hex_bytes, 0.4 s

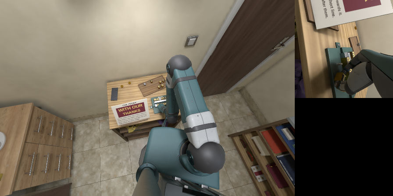R 136 920 357, 32 91 25, -64 1 76, 8, tips 15 31 124, 15 64 125, 6 44 69. Base. Head 14 63. Camera 950, 0 89 45, 100 0 0

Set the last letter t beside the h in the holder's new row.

7F37FF804918B13BE2FFF8008008008008008008018027D9800800800800800
